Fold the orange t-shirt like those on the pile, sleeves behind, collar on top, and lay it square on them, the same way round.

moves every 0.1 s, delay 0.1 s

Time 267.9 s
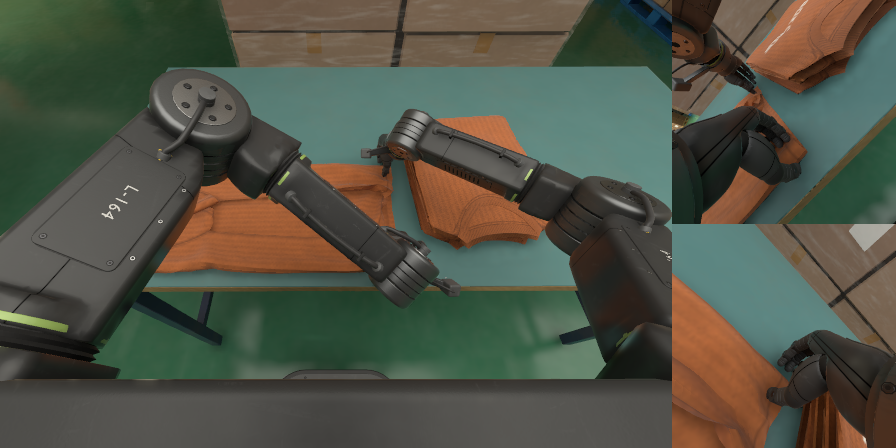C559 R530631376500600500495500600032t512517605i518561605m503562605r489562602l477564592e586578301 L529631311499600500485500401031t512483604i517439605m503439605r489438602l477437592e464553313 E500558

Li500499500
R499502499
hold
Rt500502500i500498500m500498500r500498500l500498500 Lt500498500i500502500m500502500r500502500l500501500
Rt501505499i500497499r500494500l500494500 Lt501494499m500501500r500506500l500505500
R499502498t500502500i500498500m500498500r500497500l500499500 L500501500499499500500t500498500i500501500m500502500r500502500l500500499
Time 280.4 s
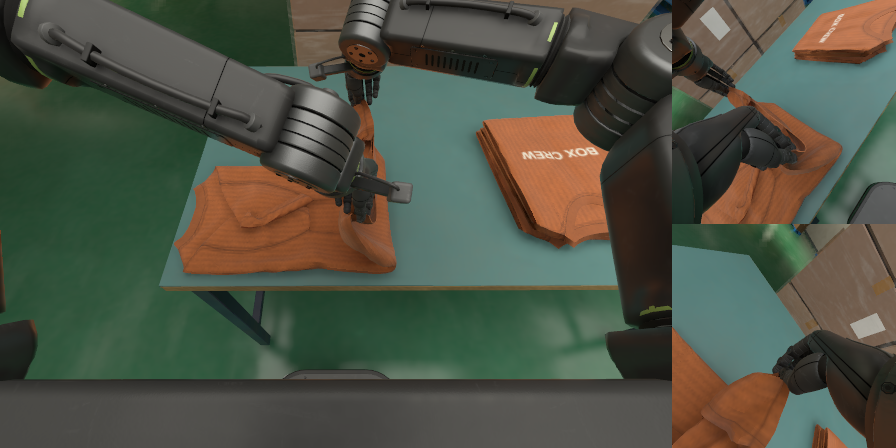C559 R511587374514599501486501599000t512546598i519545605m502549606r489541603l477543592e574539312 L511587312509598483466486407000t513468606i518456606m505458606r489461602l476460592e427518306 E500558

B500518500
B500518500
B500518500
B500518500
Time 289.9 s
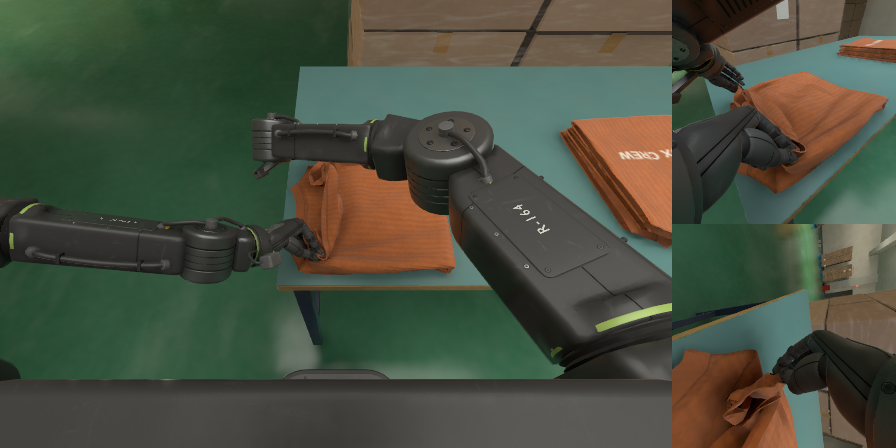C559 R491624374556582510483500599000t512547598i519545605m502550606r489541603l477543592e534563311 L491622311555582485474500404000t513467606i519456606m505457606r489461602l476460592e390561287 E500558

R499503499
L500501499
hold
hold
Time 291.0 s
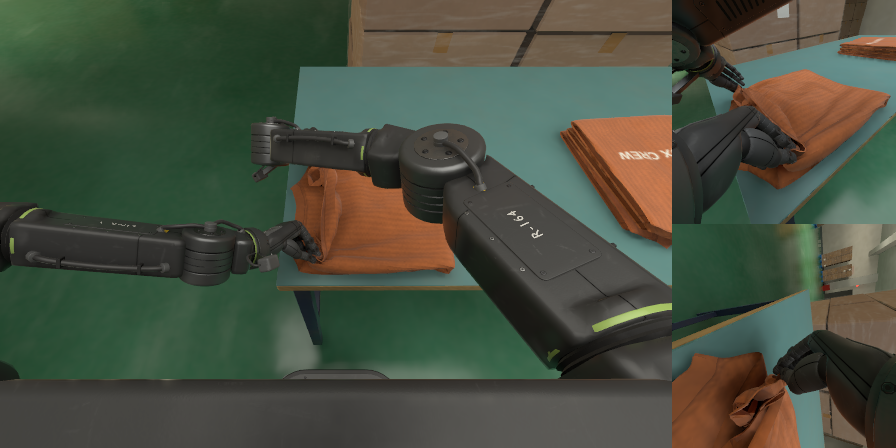C559 R491625374556582510483500599000t511547598i519546605m503551607r489542603l477544592e533566310 L490623311555582485474500404000t512467606i519455606m503457605r489459602l477458592e390562286 E500558

Rt503480507i499503500m501497498 Lm501496500r500495500
Rt504481506m501496498 Lt500503499i499497499m500498500l500497500
Rt503488502m501498498l500501500 Lt500501500i500499500
Rt500497500i500502500m500502500r500503500l500503500 Lt500502500i500498500m500498500r500497500l500497500
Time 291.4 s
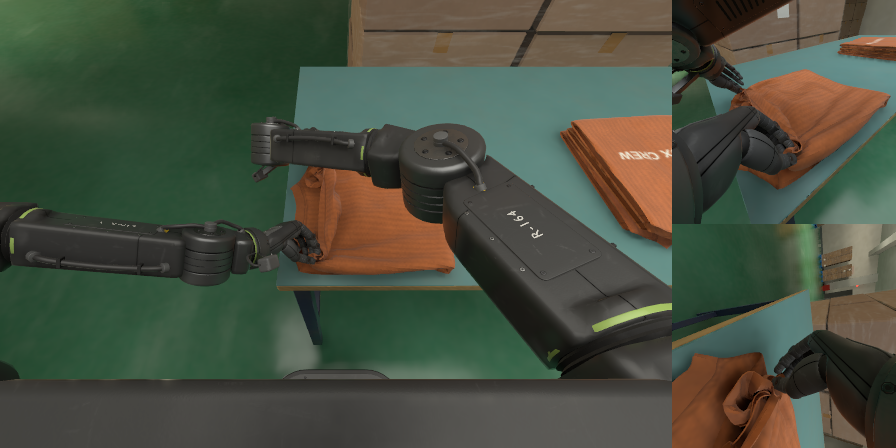C559 R491625374556582510483500599007t513528605i517548605m503548605r489548603l477550592e533566310 L490623311555582485474500404006t512470604i518452605m504451605r489452602l477450592e390562286 E500558

Rt499502499i500502500m500503500 L500499499
R500499499i500502500m500504501r500503500l500503500 Lt500503500i500497500m500497500r500496500l500497500
Rt499500499i500503500m500504500r500504500l500503500 Lt500503500i500497500m500497500r500496500l500497500
L500499499
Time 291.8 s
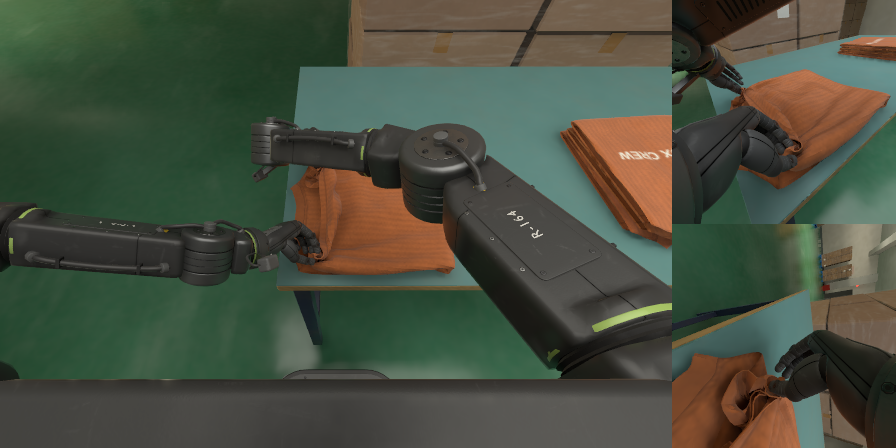C559 R491625374556582510483500599012t513526605i517551605m504550605r489551603l477553592e533566310 L490623311555582485474500404010t512472604i518449605m504449605r489449602l477447592e390561286 E500558

R500499498 Lr500499500
Rt500498500i500502500m500502500r500502500l500502500 Lt500503500i500498500m500498500r500498500l500497500
Rt500498500i500503500m500503500r500502500l500503500 Li500497500m500497500r500498500
R500499499t500498500
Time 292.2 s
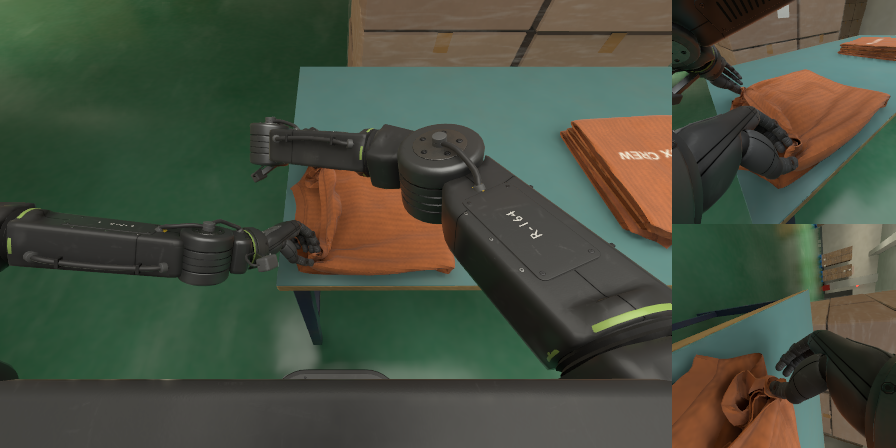C559 R490625374556582510483500599016t513525604i517553605m504553605r489554603l477555592e533566310 L490623311555582485473500404015t512474604i518447605m504447605r489446602l476445592e389561285 E500558

hold
Rt500497500i500502500m500502500r500503500l500503500 Lt500503500i500498500m500498500r500497500l500497500
Rt500497500i500503500m500502500 L500499499i500498500m500498500
R501499499i500502500 Lm500498500
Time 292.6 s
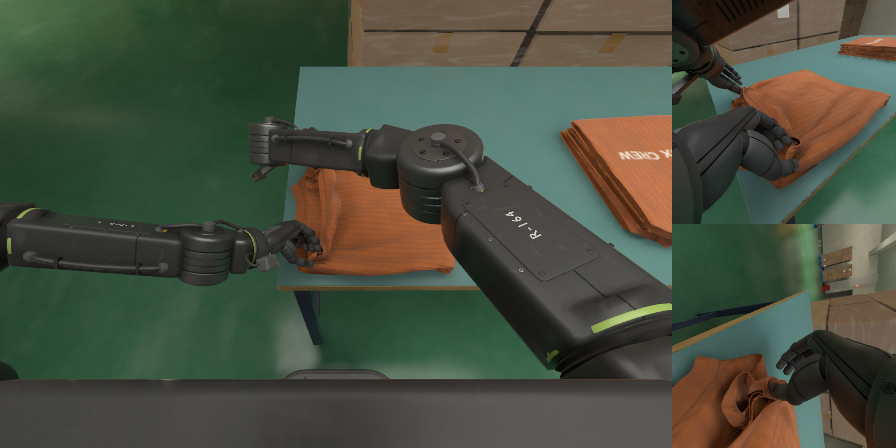C559 R490625374556582510483500599020t512523604i518556605m504556605r489556603l477558592e532566310 L490623311555582485474500404020t512477604i518444605m503444605r489444602l476442592e389561285 E500558

hold
Rt500497500i500502500m500503500r500502500l500502500 Lt500502500i500498500m500498500r500498500l500498500
Ri500503500r500503500l500503500 L500500499t500503500i500497500m500497500r500497500l500497500
R500499499
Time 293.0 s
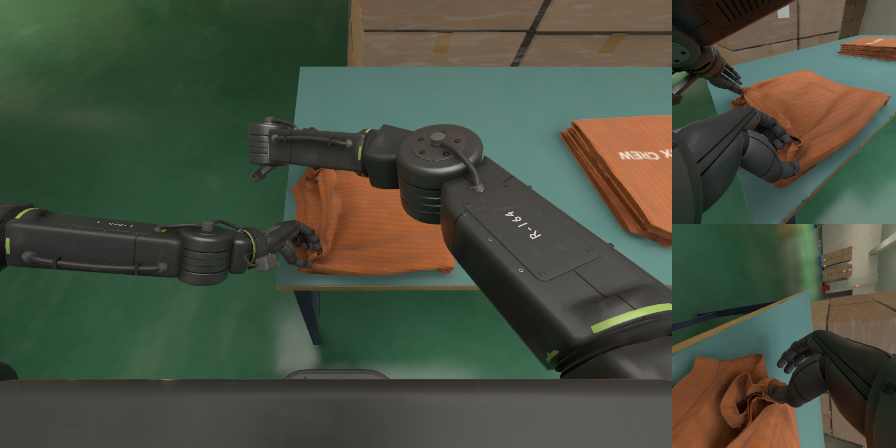C559 R490625374556582510483500599026t512520604i518559605m504559605r489559603l477561592e532566310 L489623311555582485474500404026t512480604i518442605m503441605r489441602l476439592e389561285 E500558

hold
hold
hold
R500493498500500502500t500499500m500501500 L497494499500500501500
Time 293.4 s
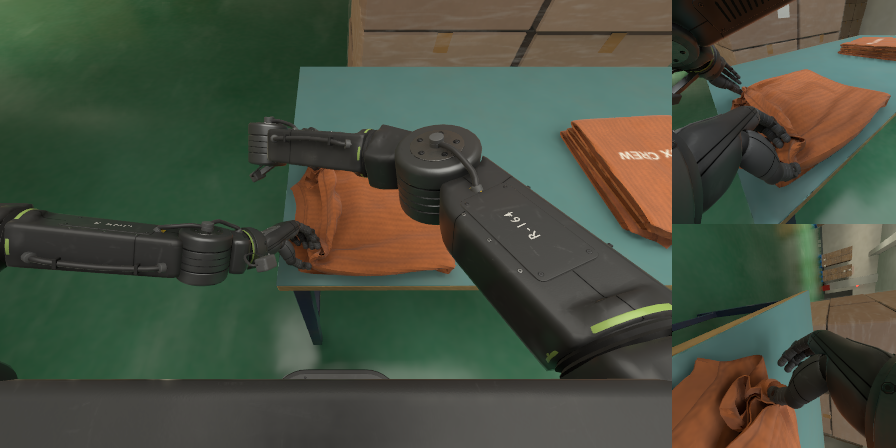C559 R490625374556582510483500599029t512519604i518561605m504560605r489561603l477563592e532566310 L489623311555582485474500404030t512482604i518440605m503439605r489439602l476437592e389561285 E500558

R498486498499499504500t500498500i500501500r500501499l500501500 L493488499500500503500t501501500i500499500m500499500r500499500l501499500
R496477498498498508500 L490480499501500505500
R496472498498497511500t500498500i500502500m500502500r500502500l500502500 L489476500502500507500t500502500i500498500m500498500r500498500l500498500
R500470498497496513500 L493474501502500510500t500502500
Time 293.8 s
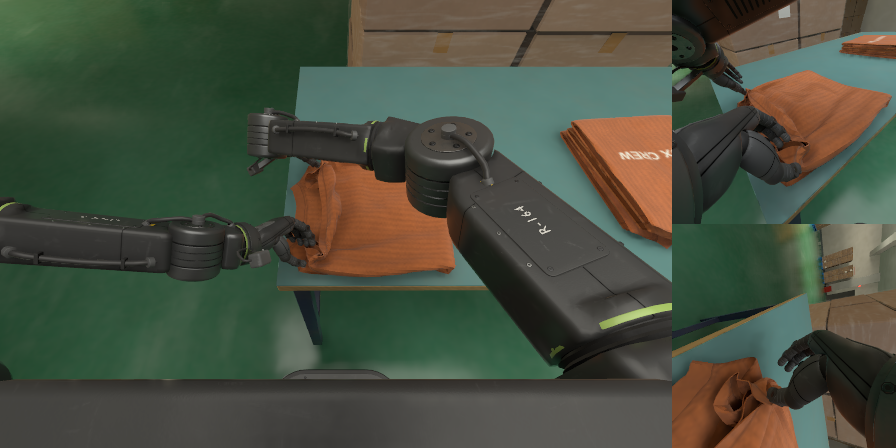C559 R488621374552585509482500598032t512517604i518562605m504561605r489562602l477564592e534564311 L486619311552584486474500404031t513482604i518439605m503438605r489438602l477436592e388558284 E500558

R505472499497496514500t500497500i500502500m500503500r500502500l500502500e531484509 L498475502503500511500t500503500i500497500m500498500r500498500l500498500
R510474499496495514500e535481508 L502477503503500512500l500498500
R515475500496495515500t501497500i500502500m500502500r500503500l500503500e538479507 L505478504503500513500t500503500i500497500m500497500r500497500l500497500
R520476499496495515500i500502500e543483504 L507479505503500513500m500498500e520472522
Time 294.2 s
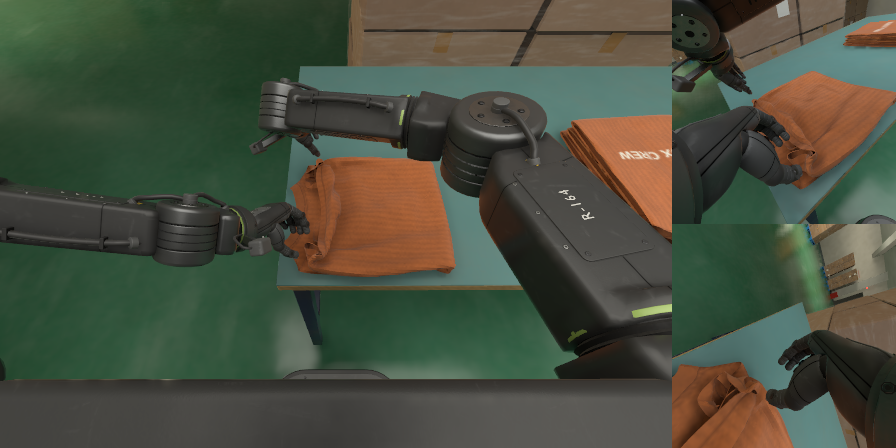C559 R489611374536593509476500597037t512515604i518564605m503564605r489564602l477566592e545558314 L485610312541590489474500403036t513485604i518436605m503436605r489436602l477434592e388550286 E500558

R525477499496495515500t500498500i500503500m500502500r500503500l500503500e547488501 L510480505504500513500t500503500i500498500m500497500r500497500l500498500
R530480500496495515500t500498500m500502500 L513482506504500513500
R533482500495495514500t500498500i500502500m500502500 L516483506504500513500t500502500i500498500m500498500r500498500l500498500
R532486501496496512500 L517487507503500511500
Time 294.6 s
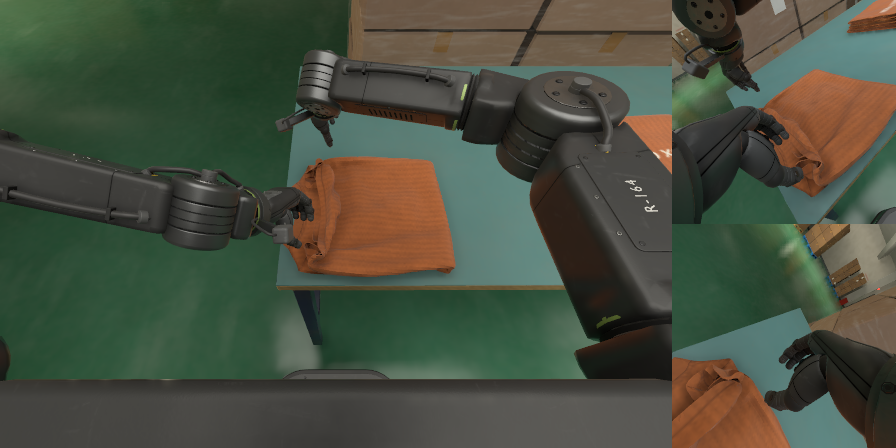C559 R497604374519598506470500595042t513512604i518567605m503566605r489567602l477569592e561553315 L487604315527596493474500403042t512488604i518434605m503433605r489433602l477432592e396540294 E500558

R527490500497497510500m500501500 L516490505502500509500
R517495500 L510495503
L505497501
R502499499
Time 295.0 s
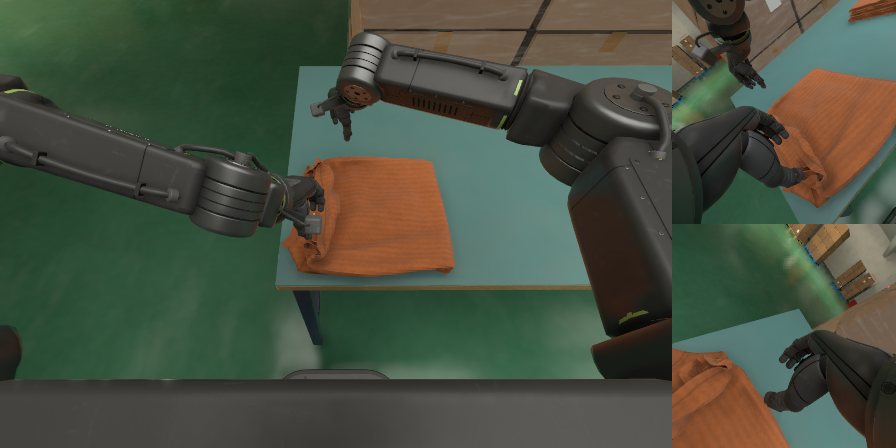C559 R504601374508600503467500594043t513511604i518567605m503568605r489567602l477569592e574553312 L491601317517598495474499403043t512489604i518432605m503432605r489432602l477430592e405535301 E500558

hold
hold
R507499497t500501500 L503500501501500501500t500501500i500499500m500499500r500499500l500499500
R515499495500499501500t500502500i500498500m500497500r500498500l499499500 L506500504t500503500i500498500m500498500r500498500l500498500
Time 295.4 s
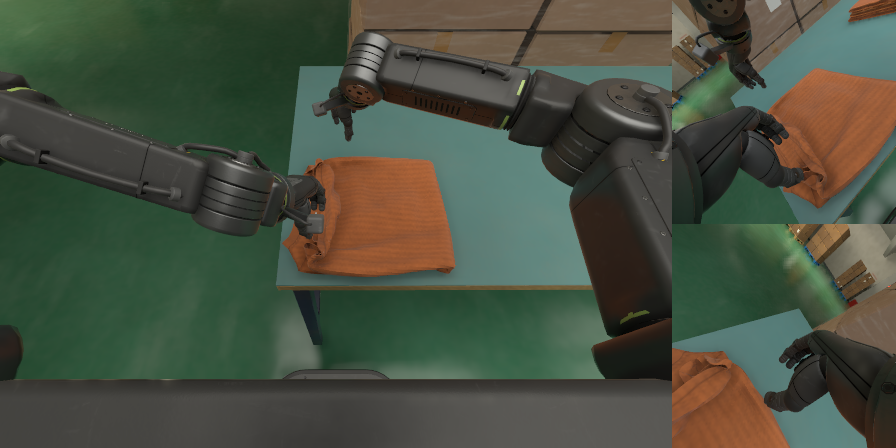C559 R505601374508600503467500594044t513511604i518567605m503568605r489567602l477569592e575553312 L492601317517598495474499403044t512489604i518432605m503432605r489432602l477430592e406534301 E500558

R526500491499499502500t500506500i500497500m500499500l499498500 L510500508501499503500i500497500m500497500r500497500l500497500
R533500488t500502500i500498500m500498500l500499500 L513501512501498504500
R537500486499499502500t500504500i500498500r500497500l500497500e534498486 L515501514501497504500t500503500i500497500m500497500r500497500l501498500
R537501485499499502500t501513498i500493499m500496499r500496500l500496500 L515502514501497504500
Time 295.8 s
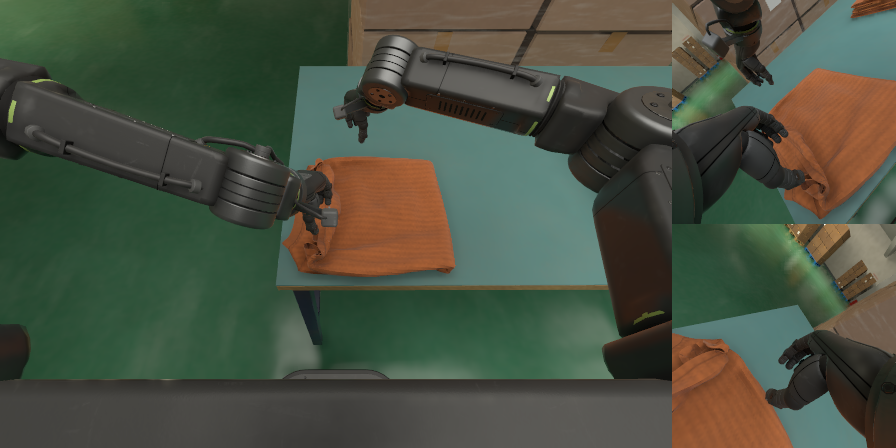C559 R513601371507600503466500594038t513515604i518565605m503566605r489566602l477568592e582554309 L495601320514599496476499403049t512491604i518430605m503429605r489429602l476427592e410534303 E500558

R535501485499499502500t500502500i500496500m500496500 L514502514501497504500t500504500i500496500m500496500r500496500l500497499
R534502484499499502500t500507499i500495500m500497500r500496500l500496500 L513503514502497504500t500502500i500498500m500498500r500498500l500499500e524497510
R533501484499499502500t499497501i500500501m500499501r500498500l500499500 L512504514502497504500t500504500i500496500m500496500r500496500l500496499
R532502483498499502500t500500501i500498500m500496500r500496500l500496500 L512505514502497504500t500502500i500499500m500499500r500499500l500498499
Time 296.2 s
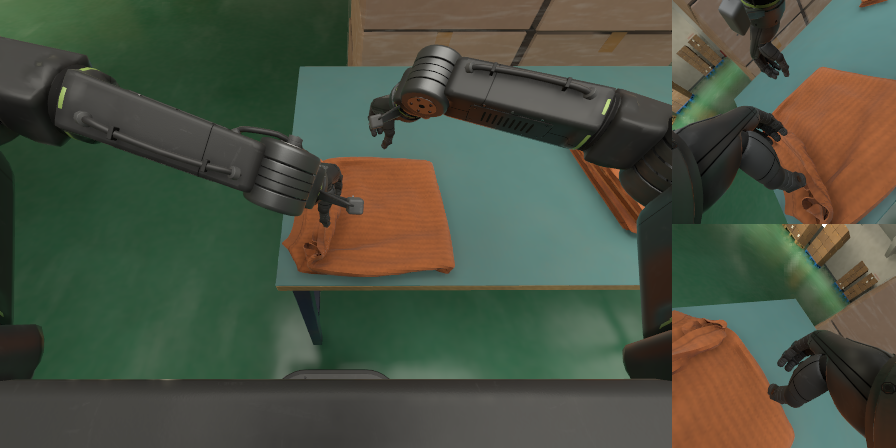C559 R525602366504600502464499593026t513522604i518559605m504562605r489561602l477563592e594553303 L499602326509600497479499402056t512495604i518426605m503426605r489426602l477425592e418533307 E500558

R530502483t500505499i500496499m500497500l500497500 L511505513501497505500t500505500i500496500m500496500r501496500l500496498
R529503483498499502500t500500501i500497500m500498500l500499500 L511505513501497505500t500502500i500498500m500498500r501498500l500497499e524495507
R527502483t500501500i500499500r500498500l500498500 L510505513502497504500t500505500i500495500m500495500r500495500l499494498e524495506
R526503482499499502500t501508498i500496499m500497499r500496500l500496500 L510506513502497504500t500502500i500498500m500498500r500498500l499496499e522498506
